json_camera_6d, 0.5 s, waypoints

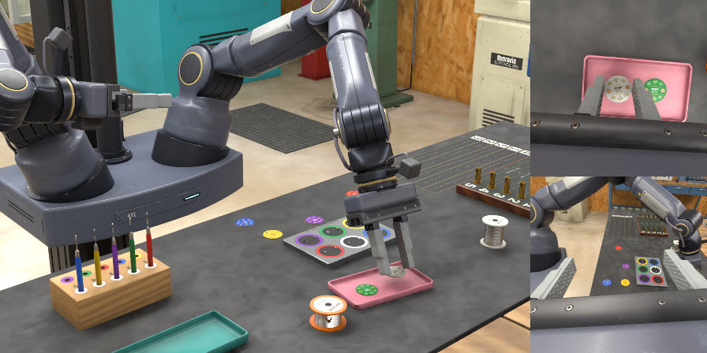R -191 -121 1298, 74 -7 66, 67 13 -73, 110. L 206 139 1328, 22 97 -3, -88 19 -44, 34. Camera 657, -1 -93 -37
{"right": {"position": [-0.191, -0.121, 1.298], "rotation": [0.036, -0.989, -0.142, 0.666, 0.130, -0.734], "gripper": 0.110}, "left": {"position": [0.206, 0.139, 1.328], "rotation": [0.422, -0.120, -0.899, -0.879, 0.188, -0.438], "gripper": 0.034}}

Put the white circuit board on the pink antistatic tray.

{"right": {"position": [-0.191, -0.121, 1.298], "rotation": [0.036, -0.989, -0.142, 0.666, 0.129, -0.734], "gripper": 0.110}, "left": {"position": [0.207, 0.154, 1.335], "rotation": [0.423, -0.119, -0.898, -0.879, 0.187, -0.439], "gripper": 0.018}}
